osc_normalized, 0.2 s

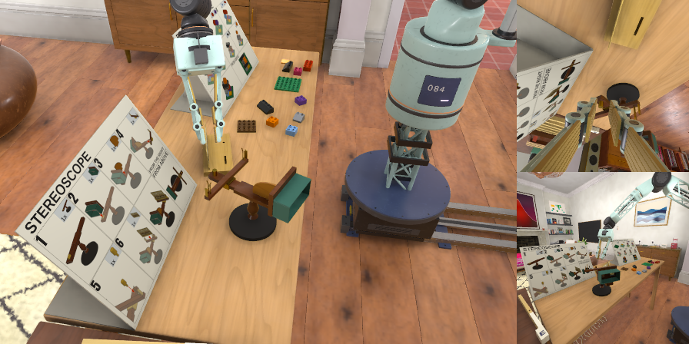R 713 -711 185, 58 24 -78, -39 92 -1, 25. Camera 1550 -472 822, -74 -10 -66, -15 99 2

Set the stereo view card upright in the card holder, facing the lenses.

[-0.328, -0.116, -0.008, -0.025, 0.081, -0.068, 0.68]
